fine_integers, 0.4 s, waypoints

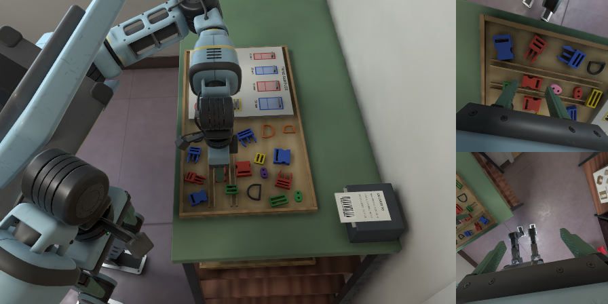R 396 -173 311, 0 0 -100, 0 -100 0, 110. L 456 180 55, 0 0 -100, -30 95 0, 55. Base. Camera 641 -337 907, -17 55 -82, 96 27 -2
39614,-17290,31097,-31413,-1,-1,11000,45552,18039,5468,-4765,31047,-24,5515,0,0,0

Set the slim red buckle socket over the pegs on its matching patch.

39601,-17306,31100,-31412,0,-1,11000,45540,18054,2447,-4950,31012,-35,5515,-14,10,0
